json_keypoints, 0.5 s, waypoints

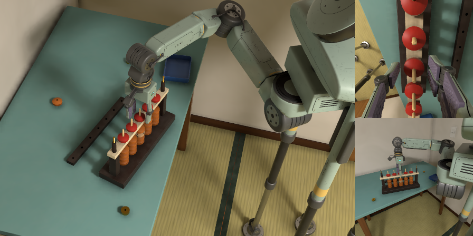R 653 -148 917, 0 0 -100, 76 -65 0, 50. Base. Camera 886 1045 2300, -19 -63 -75, -98 21 7
{"arm": {"points": [653.2, -148.2, 1037.0, 627.0, -125.5, 917.0, 679.9, -170.7, 917.0]}, "base": [0.0, 0.0, 0.000]}

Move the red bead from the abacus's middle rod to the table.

{"arm": {"points": [653.2, -148.1, 1036.9, 634.3, -131.7, 916.9, 672.7, -164.5, 916.9]}}
